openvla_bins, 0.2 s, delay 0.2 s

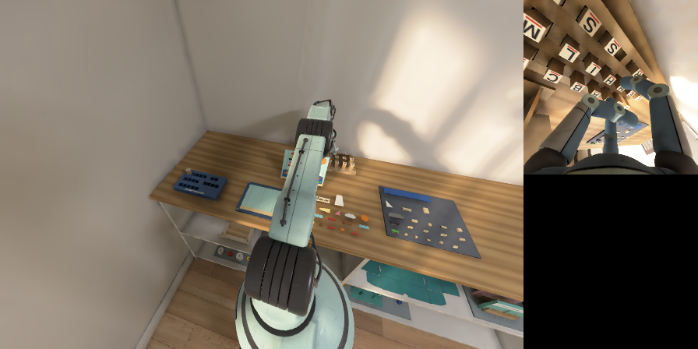R 357 -125 1019, 34 65 68, 94 -25 -24, 35, tips 0 28 102, 21 12 147, -21 12 147. Base. Head -73 46. Camera 728, 0 -70 -72

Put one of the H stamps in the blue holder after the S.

128 133 133 128 128 128 64 128 128 128 128 128 128 128 128 128 128 128 128 128 128
